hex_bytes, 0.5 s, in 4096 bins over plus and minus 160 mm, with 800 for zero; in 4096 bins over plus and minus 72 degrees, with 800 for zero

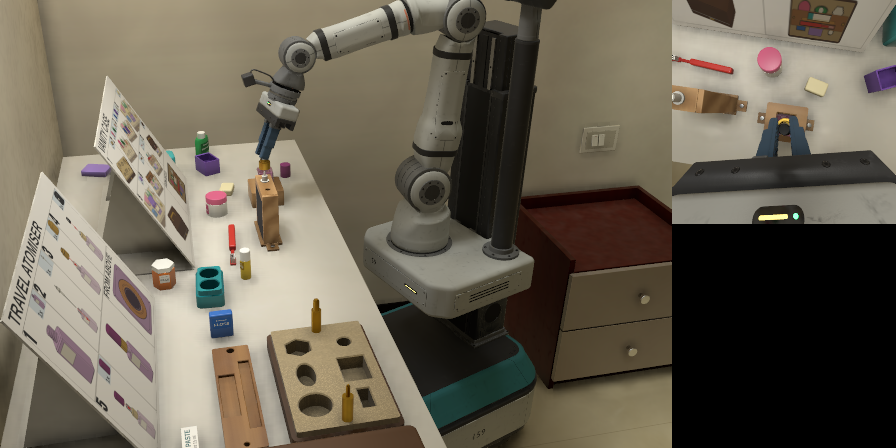R -154 646 1564, -34 93 -16, -44 0 90, 14. Camera 763, 0 47 88, 100 -1 0

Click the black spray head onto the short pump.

7F27FF8218018048009E6
